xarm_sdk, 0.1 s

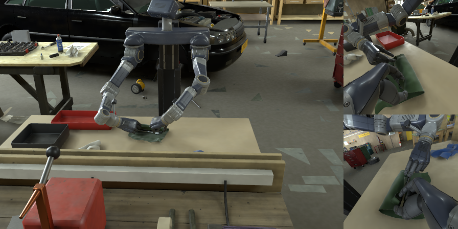R 461 -162 856, -74 18 -65, 24 97 0, 15, tips 15 25 125, 16 68 125, 6 44 75, -10 40 66, -22 40 60. L 494 -15 856, -47 8 -88, 23 97 -4, 28, tips 15 -25 125, 23 -68 125, 6 -68 125, -10 -40 66, -21 -39 60. Base. Camera 2179 151 1744, -90 -5 -43, -6 100 -1
right.set_servo_cartesian([460.6, -161.5, 856.0, -179.8, -49.8, 166.2])
right.set_gripper_position(136)
right.move_thumb(14.6, 25.3, 124.7)
right.move_index(15.5, 67.6, 125.3)
right.move_middle(6.4, 43.6, 74.5)
right.move_ring(-9.8, 40.2, 65.8)
right.move_little(-21.5, 39.5, 59.6)
left.set_servo_cartesian([494.3, -15.3, 856.4, -177.7, -28.7, 165.5])
left.set_gripper_position(245)
left.move_thumb(15.2, -25.2, 124.6)
left.move_index(23.5, -67.7, 125.4)
left.move_middle(6.2, -68.0, 125.4)
left.move_ring(-9.9, -40.2, 66.1)
left.move_little(-21.4, -39.2, 59.6)
base.move(0.0, 0.0, 0.0)

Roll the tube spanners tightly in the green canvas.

right.set_servo_cartesian([464.8, -164.4, 860.4, -180.2, -46.2, 166.5])
right.set_gripper_position(137)
right.move_thumb(14.9, 25.1, 124.1)
right.move_index(16.0, 66.7, 124.4)
right.move_middle(6.3, 43.8, 74.0)
right.move_ring(-9.8, 40.2, 65.9)
right.move_little(-21.4, 39.5, 59.7)
left.set_servo_cartesian([499.5, -14.8, 860.3, -177.6, -26.5, 165.4])
left.move_thumb(15.3, -25.4, 124.6)
left.move_index(23.4, -68.2, 125.7)
left.move_middle(6.2, -68.4, 125.3)
left.move_ring(-10.0, -40.2, 66.4)
left.move_little(-21.2, -39.2, 59.6)
